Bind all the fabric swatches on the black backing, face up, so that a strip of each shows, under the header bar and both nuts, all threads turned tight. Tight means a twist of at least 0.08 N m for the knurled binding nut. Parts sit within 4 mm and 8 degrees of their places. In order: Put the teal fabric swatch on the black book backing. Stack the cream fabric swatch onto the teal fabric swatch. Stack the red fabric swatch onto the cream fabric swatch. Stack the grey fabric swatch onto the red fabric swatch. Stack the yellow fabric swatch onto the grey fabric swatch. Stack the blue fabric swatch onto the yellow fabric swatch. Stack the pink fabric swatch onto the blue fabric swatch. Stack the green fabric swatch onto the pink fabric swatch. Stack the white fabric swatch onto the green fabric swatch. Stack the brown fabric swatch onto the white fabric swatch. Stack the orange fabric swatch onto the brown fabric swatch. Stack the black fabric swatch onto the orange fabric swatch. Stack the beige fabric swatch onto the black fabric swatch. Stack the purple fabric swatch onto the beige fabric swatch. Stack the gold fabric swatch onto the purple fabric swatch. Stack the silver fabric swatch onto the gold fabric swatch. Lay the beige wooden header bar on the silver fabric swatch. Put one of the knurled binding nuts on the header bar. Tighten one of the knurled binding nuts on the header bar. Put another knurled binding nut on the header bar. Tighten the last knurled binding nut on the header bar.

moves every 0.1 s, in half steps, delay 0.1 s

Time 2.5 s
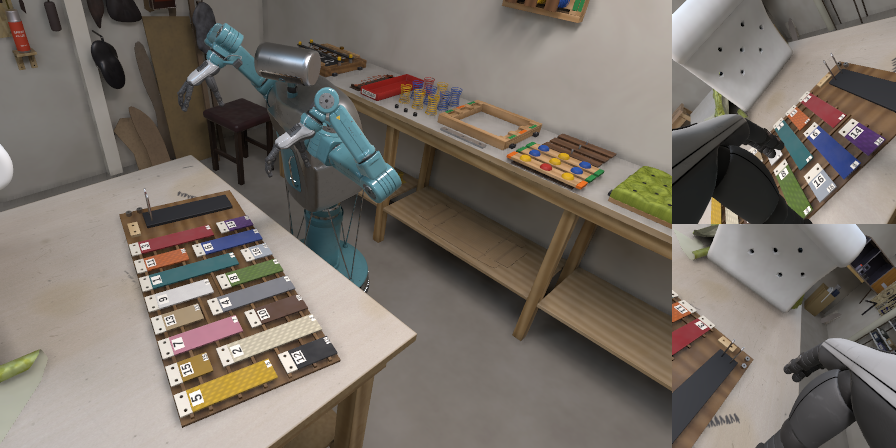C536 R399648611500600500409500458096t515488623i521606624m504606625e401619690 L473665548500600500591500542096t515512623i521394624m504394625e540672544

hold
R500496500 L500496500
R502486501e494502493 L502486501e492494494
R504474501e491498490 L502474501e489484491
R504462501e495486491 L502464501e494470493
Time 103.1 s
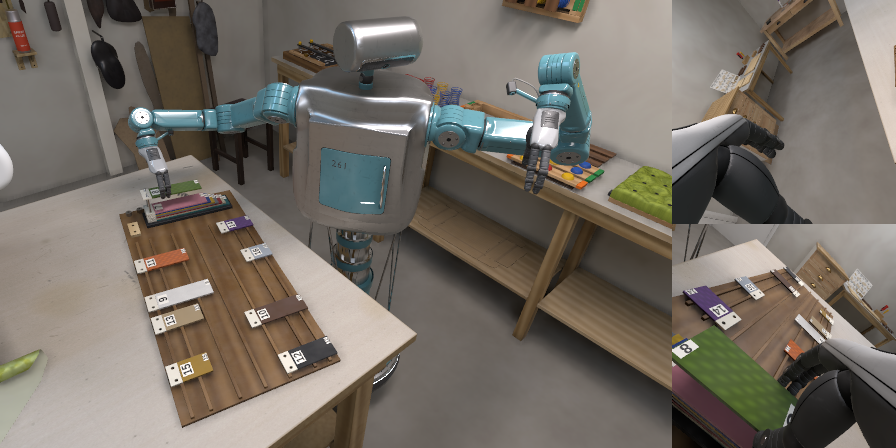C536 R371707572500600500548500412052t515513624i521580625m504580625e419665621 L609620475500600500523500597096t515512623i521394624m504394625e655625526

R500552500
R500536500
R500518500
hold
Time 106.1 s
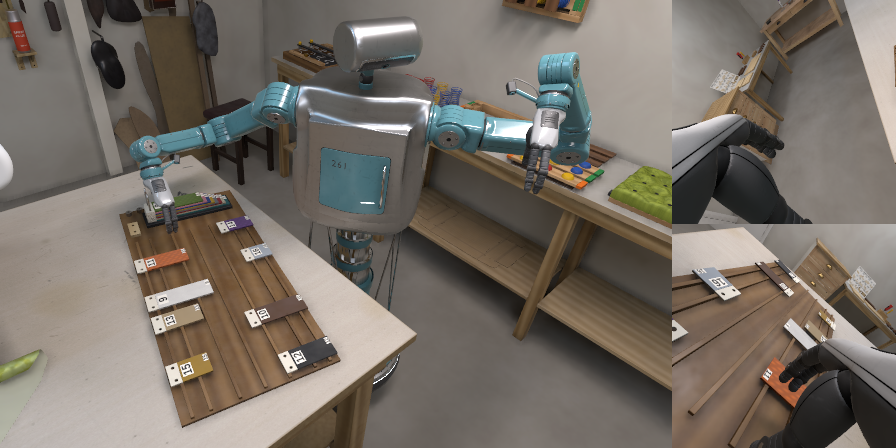C536 R385712534500600500548500412069t515505625i521589625m504589626e413670609 L609620475500600500523500597096t515512623i521394624m504394625e655625526

R538512392
R538512392
R536512392
R536512392
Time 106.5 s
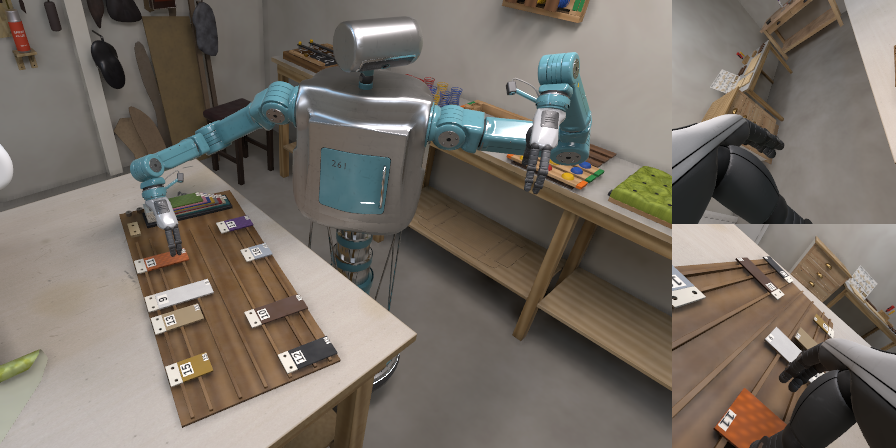C536 R394715511500600501548500413069t515505625i521589625m504589626e407671596 L609620475500600500523500597096t515512623i521394624m504394625e655625526

R536512392
R536512392
R535514397
R532518406
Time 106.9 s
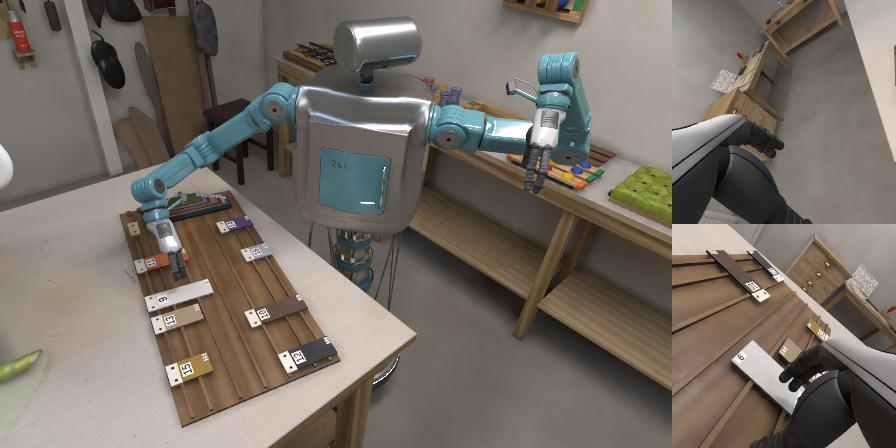C536 R402717489500600500548500412069t515505625i521589625m504589626e405674577 L609620475500600500523500597096t515512623i521394624m504394625e655625526

R523524433500502500500
R512528463
R506520486
hold
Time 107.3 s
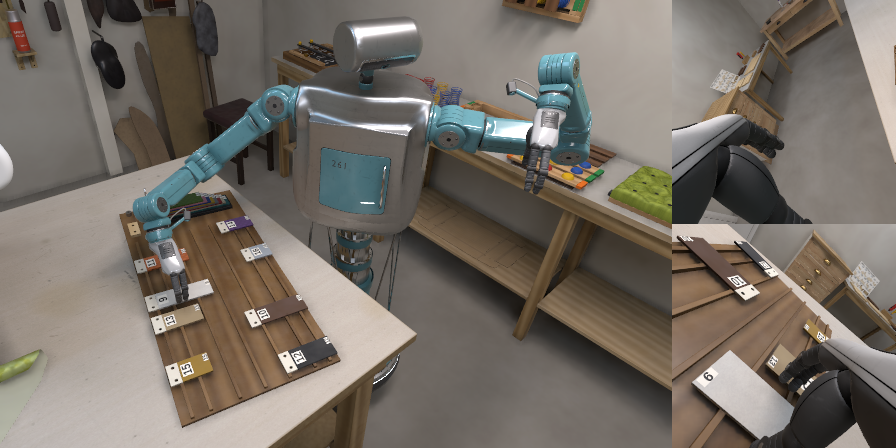C536 R405722479500600501548501412069t515505625i521589625m504589626e408677568 L609620475500600500523500597096t515512623i521394624m504394625e655625526

hold
hold
R498510501t500504500i500495500m500495500
R498518501
R500522500t500504500i500495500m500495500
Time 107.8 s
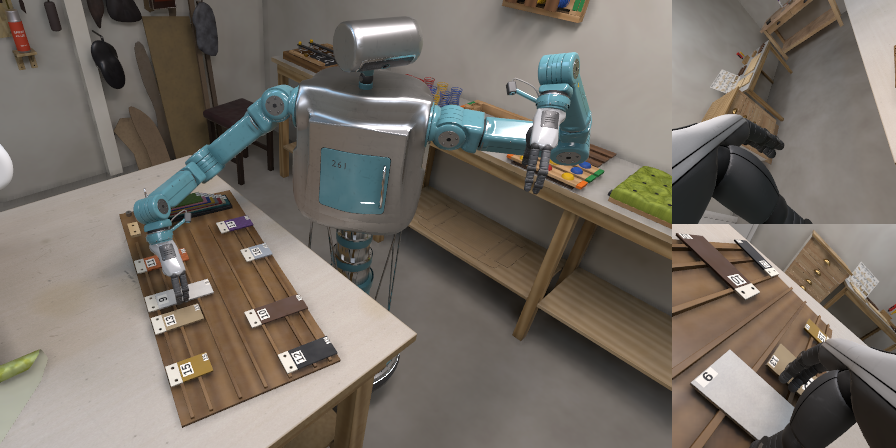C536 R405723479500600501547500412064t515507625i521586625m504586626e408678568 L609620475500600500523500597096t515512623i521394624m504394625e655625526

R500518500t500504500i500495500m500495500
R500512500i500495500m500495500
Rt500504500i500495500m500495500
Rt500499500i500499500m500499500
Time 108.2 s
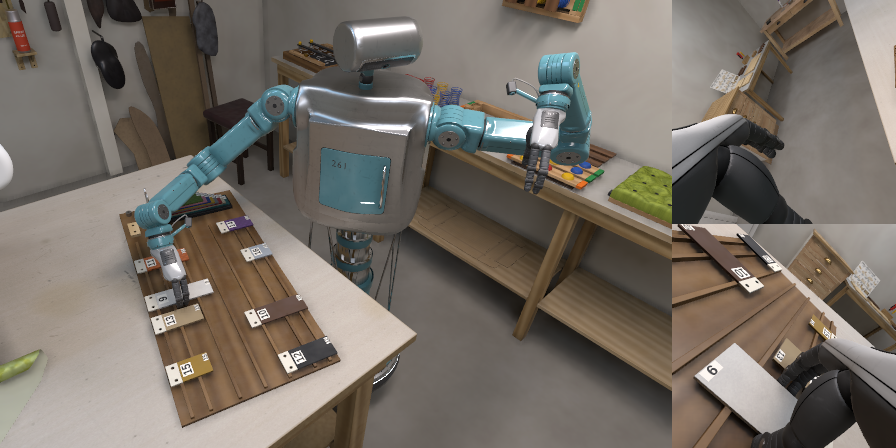C536 R405727479500600500548500412055t515510625i521580625m504580626e409678567 L609620475500600500523500597096t515512623i521394624m504394625e655625526

Rt500510499i500494499m500497499
Rt501521497i499488498m500494498
Rt502528496i499484498m500492498
hold
Rt502528495i500482497m501489498
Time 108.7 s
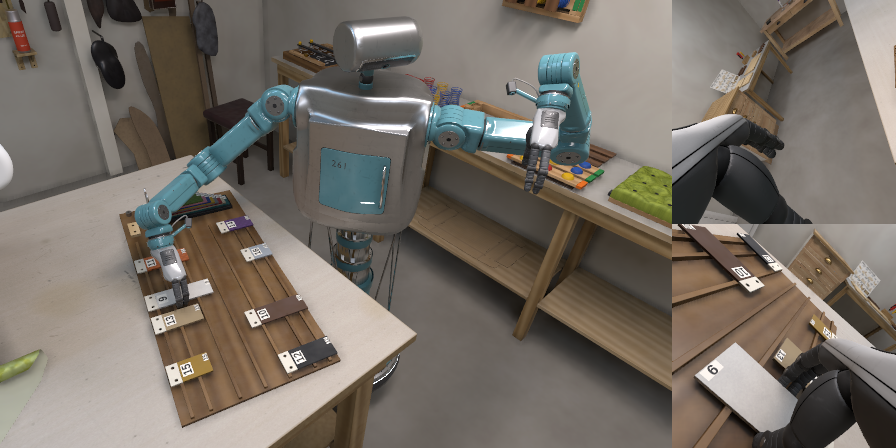C536 R405727479500600500548500412052t515512625i521579625m504580625e409678567 L609620475500600500523500597096t515512623i521394624m504394625e655625526

hold
hold
R500498500
R500494500
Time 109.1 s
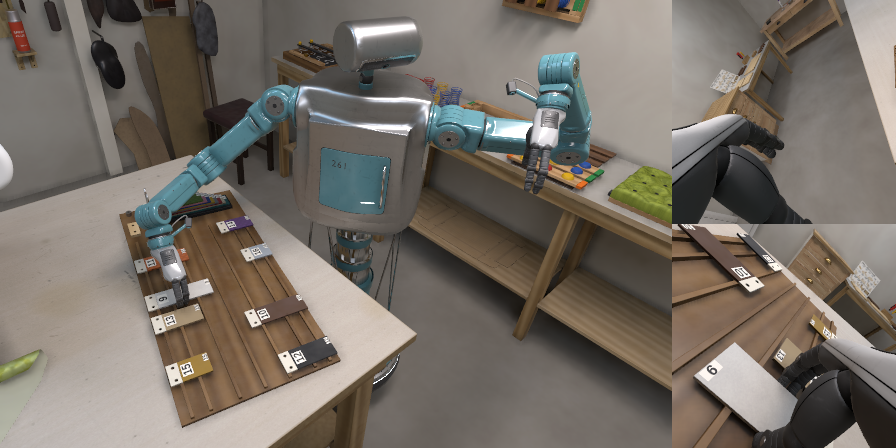C536 R405726479500600501548500412052t515512625i522579625m505579625e409678567 L609620475500600500523500597096t515512623i521394624m504394625e655625526

R498478501
R498462507
R490450532
R482448561
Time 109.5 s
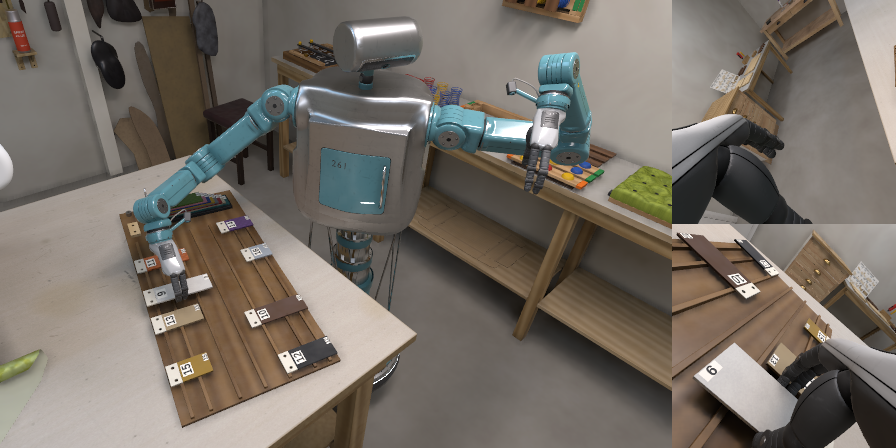C536 R404720482500600500548500412052t515512625i522579625m505579625e406676571 L609620475500600500523500597096t515512623i521394624m504394625e655625526

R473452582
R472460593
R471464597500498500500e498474588
R470466598
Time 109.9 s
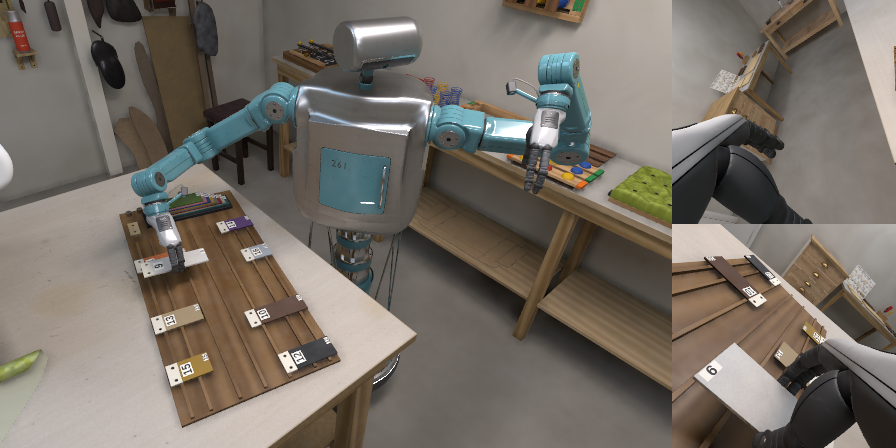C536 R398710501500600500548500412052t515512625i522579625m505579625e403669589 L609620475500600500523500597096t515512623i521394624m504394625e655625526

R470466598
R470466598
R470466600
R468466600
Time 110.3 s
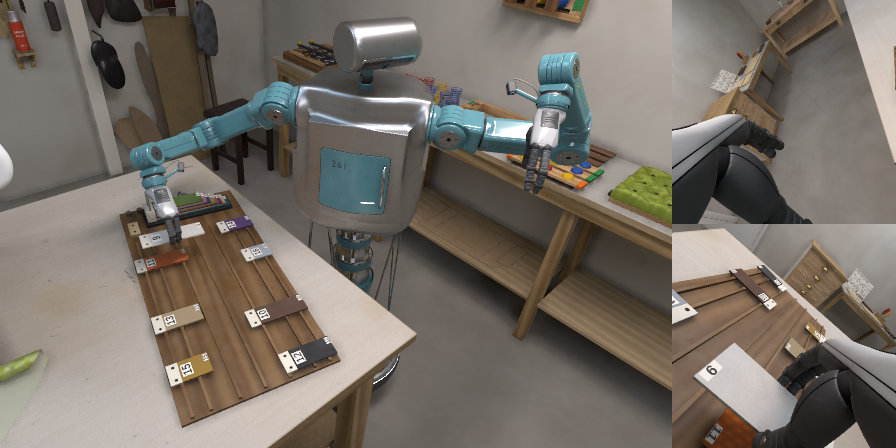C536 R392703521500600499548500412052t515512625i522579625m505579625e408667604 L609620475500600500523500597096t515512623i521394624m504394625e655625526

R468466599
R468468599
R468468600
R471468602
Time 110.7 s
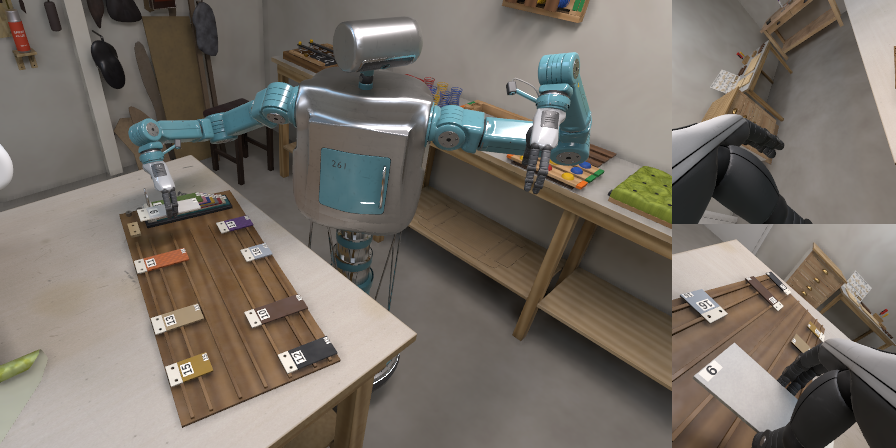C536 R385695542499600499548500412052t515512625i522579625m505579625e414667613 L609620475500600500523500597096t515512623i521394624m504394625e655625526

R471472602
R468480600e520478540
R468492599e516468541
R472500591e516476533
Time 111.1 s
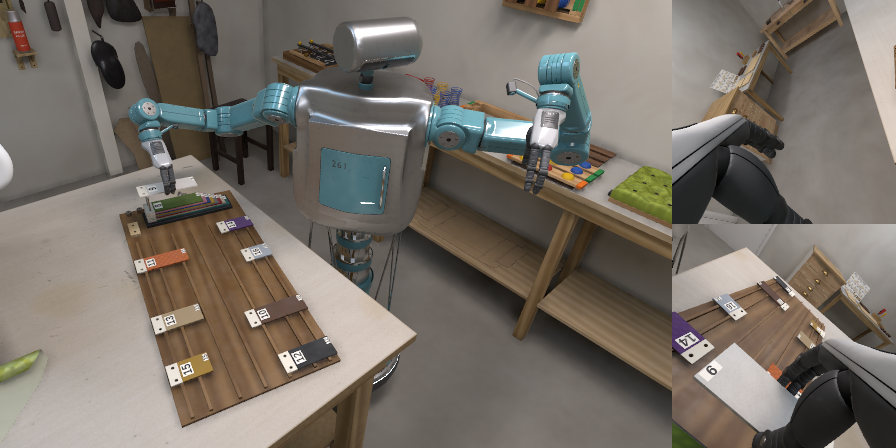C536 R378691563500600500548500412052t515512625i522579625m505579625e418663622 L609620475500600500523500597096t515512623i521394624m504394625e655625526

R480508570
R486512546
R493508521
hold
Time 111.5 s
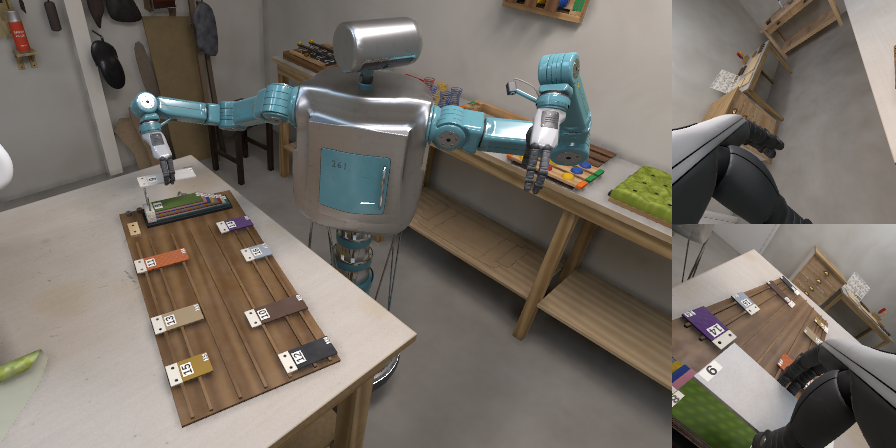C536 R375692574500600500548500412052t515512625i522579625m505579625e420662624 L609620475500600500523500597096t515512623i521394624m504394625e655625526

hold
R500500500
R500502500
R500514500
R500528500
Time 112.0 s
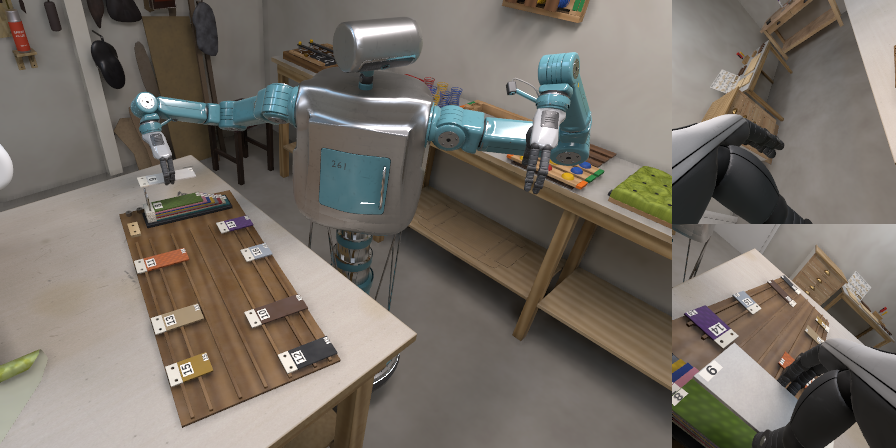C536 R375693574500600500548500412052t515512625i522579625m505579625e420662624 L609620475500600500523500597096t515512623i521394624m504394625e655625526

R500536500
R500536500
R500528500
R500518500
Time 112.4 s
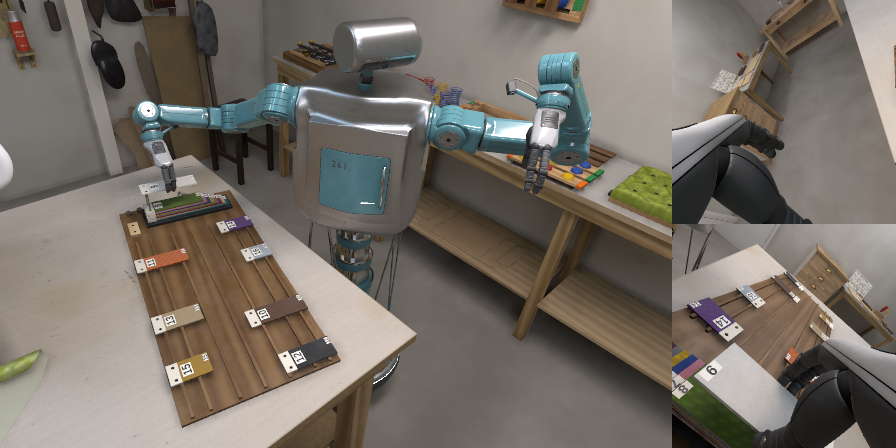C536 R375700574500600500548500412052t515512625i522579625m505579625e421664624 L609620475500600500523500597096t515512623i521394624m504394625e655625526

R500510500
hold
hold
hold
R501514498
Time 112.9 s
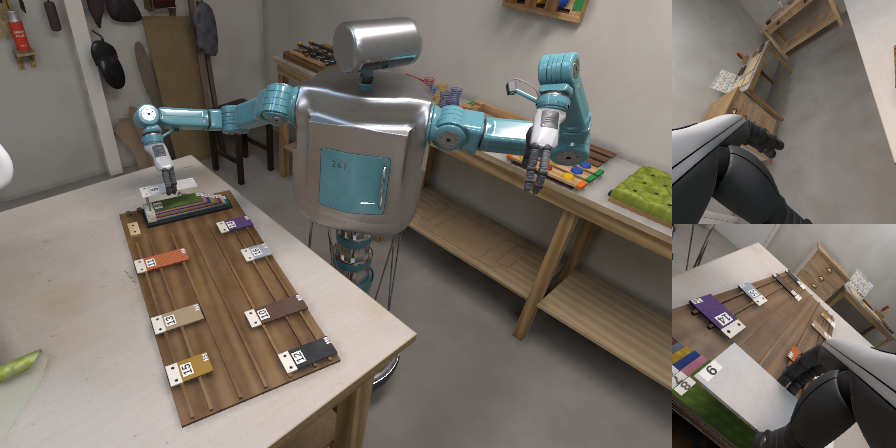C536 R375702574500600500548500412052t515512625i522579625m505579625e422665624 L609620475500600500523500597096t515512623i521394624m504394625e655625526

R501532498
R500550500
R501556502
R500546500
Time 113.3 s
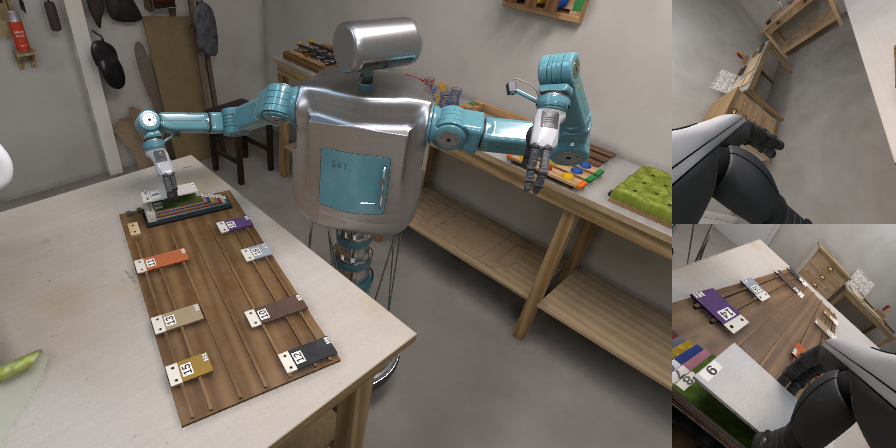C536 R375710574500600500548500412052t515512625i522579625m505579625e423668623 L609620475500600500523500597096t515512623i521394624m504394625e655625526

R500532500
R500516500
hold
hold
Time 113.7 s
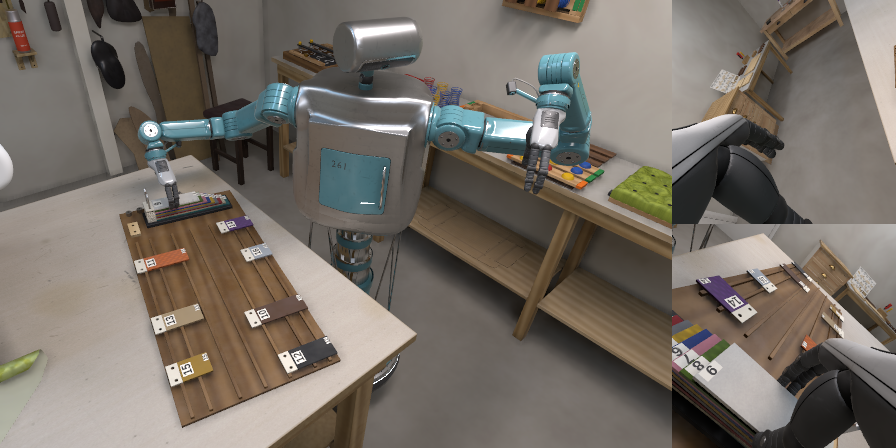C536 R375715574500600500548500412052t515512625i522579625m505579625e423669622 L609620475500600500523500597096t515512623i521394624m504394625e655625526

R500500500t502521497i499486498m499492499
R500502500t501507500i500495500m500497500
Rt500499500i500501500m500501500
Ri500501500m501501500
Rt500499500i500502500m500502500
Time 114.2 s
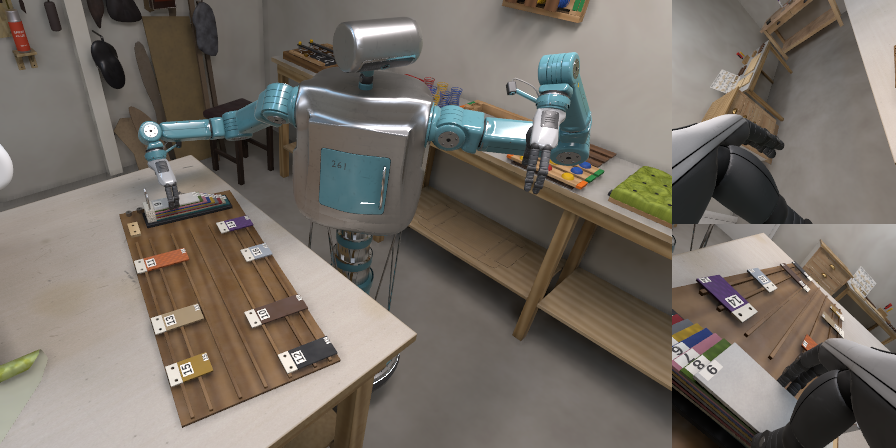C536 R375716574500600500548500412057t515510625i521581625m505581626e424669622 L609620475500600500523500597096t515512623i521394624m504394625e655625526

Rt500498500i500502500m500502500
Rt500495500i500506500m500506500
Rt500494500i500507500m500507500
Rt500497500
hold
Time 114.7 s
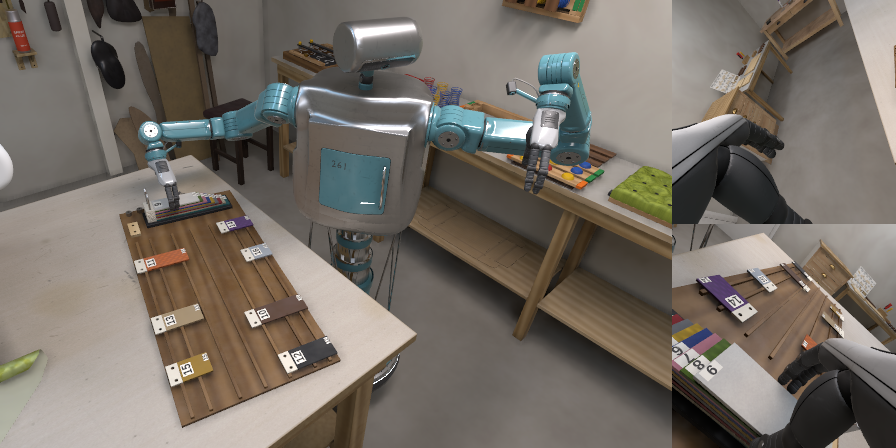C536 R375716574500600500548500412068t515504625i522588626m504588626e424669622 L609620475500600500523500597096t515512623i521394624m504394625e655625526

hold
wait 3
R500494500
R503480497
R511468487
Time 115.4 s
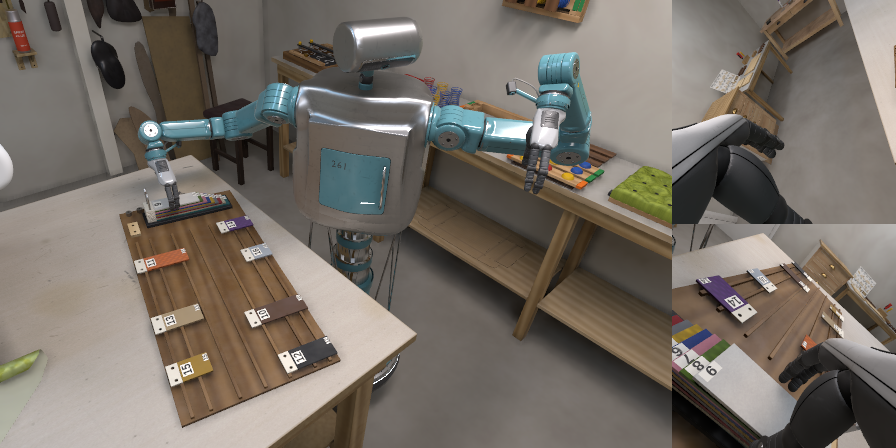C536 R375714573500600500548500412069t515505625i522589626m504589626e424669622 L609620475500600500523500597096t515512623i521394624m504394625e655625526

R533472462
R555484437
R567494423
R570498418
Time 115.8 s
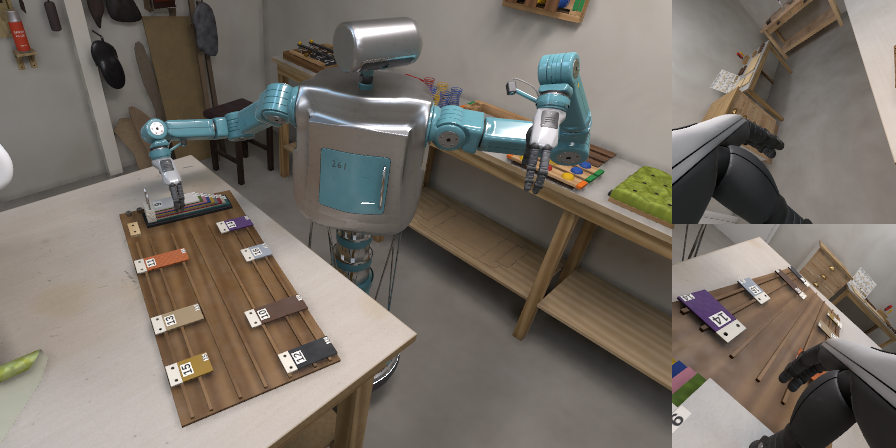C536 R387710560499600501548501412069t515505625i522589626m504589626e426671623 L609620475500600500523500597096t515512623i521394624m504394625e655625526

R572502415e508516492
R572504415
R572506417
R572506417
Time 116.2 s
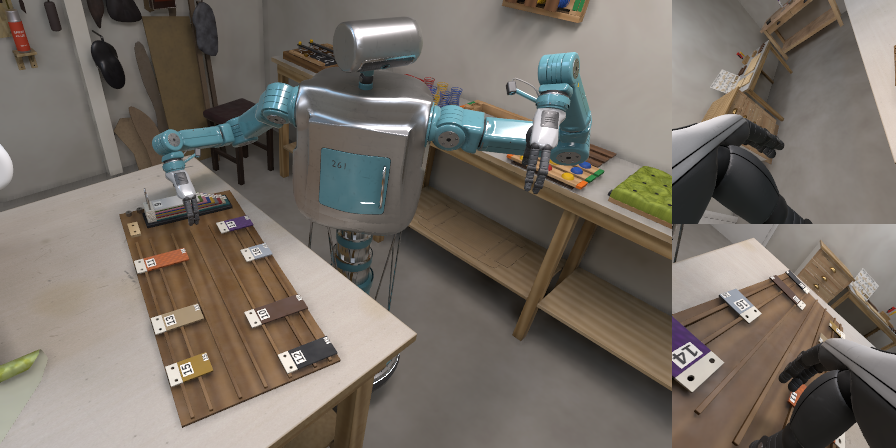C536 R401710544499600501548501412069t515505625i522589626m504589626e427675620 L609620475500600500523500597096t515512623i521394624m504394625e655625526

R572506417
R570508416
R570508416
R572508417
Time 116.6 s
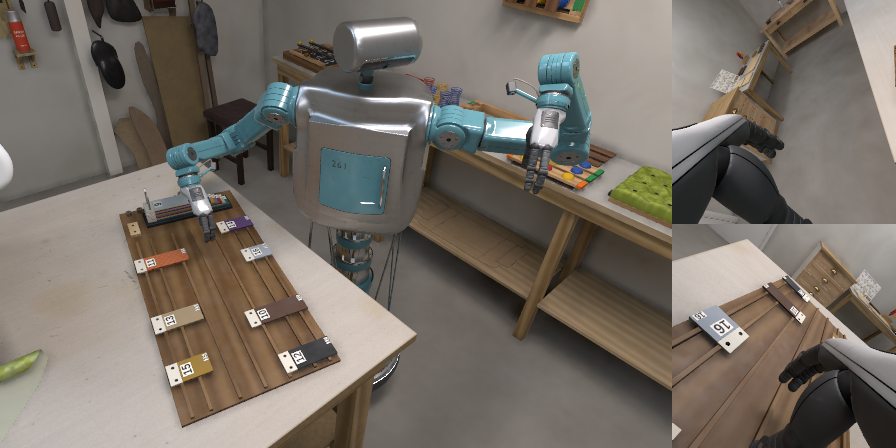C536 R416712527500600501548501412069t515505625i522589626m504589626e423679612 L609620475500600500523500597096t515512623i521394624m504394625e655625526

R572508417e487530439
R572508417
R572508415
R570508416
